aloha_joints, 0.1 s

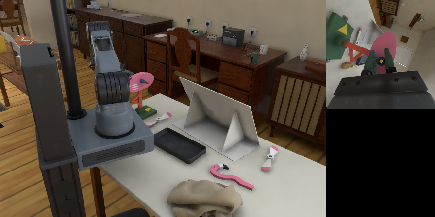R joints -83 58 78 -61 89 -152, 282 455 999, 82 -45 -36, 47 17 87, 21. Torso joints 585. Base. Camera -163 -895 1556, 38 79 -47, 90 -43 1
[-1.446, 1.015, 1.365, -1.057, 1.548, -2.650, 0.22, 0.585, 0.000, 0.000, 0.000]

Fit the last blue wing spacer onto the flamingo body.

[-1.441, 1.001, 1.395, -1.061, 1.538, -2.637, 0.00, 0.585, 0.000, 0.000, 0.000]
